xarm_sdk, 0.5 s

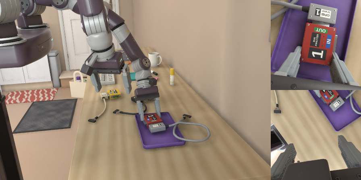R 379 -234 221, 15 31 -94, 91 -42 1, 94. L 527 -70 24, 8 -46 -88, -100 -8 -4, 59. Camera 366 -1003 491, 10 93 -34, 99 -12 -4
right.set_servo_cartesian([379.2, -233.6, 221.0, 179.3, -20.1, 65.7])
right.set_gripper_position(850)
left.set_servo_cartesian([526.5, -69.6, 23.6, -177.1, -27.7, -86.5])
left.set_gripper_position(537)

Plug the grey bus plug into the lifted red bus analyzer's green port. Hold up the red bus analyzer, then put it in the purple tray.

right.set_servo_cartesian([379.3, -233.6, 221.0, 179.3, -20.1, 65.7])
right.set_gripper_position(848)
left.set_servo_cartesian([525.9, -69.5, 23.3, -177.8, -27.6, -86.2])
left.set_gripper_position(673)
